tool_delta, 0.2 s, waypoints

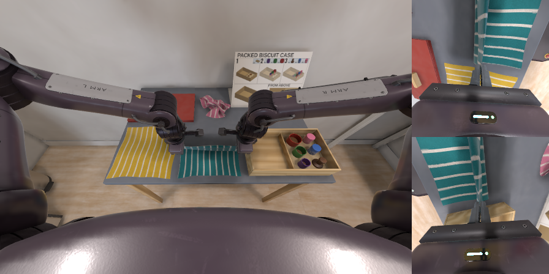R 144 531 307, 1 97 23, 2 -23 97, 2. L -107 530 305, 1 97 24, -2 24 -97, 2. Base. Head 0 56. Camera 625, 0 83 56, 100 0 0

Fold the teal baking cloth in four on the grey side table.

R500460517493500500501 L499541517507500500500 B500500500 E498499
